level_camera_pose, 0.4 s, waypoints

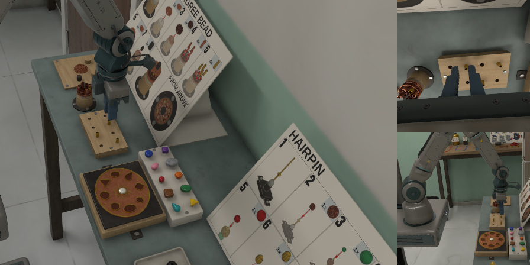R -82 926 978, 0 100 0, 42 0 -91, 16. Base. Camera 984, 10 70 71, 99 -15 0
R479732494500600500542500409016 B500500500

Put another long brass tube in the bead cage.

R480736493500600500542500409016
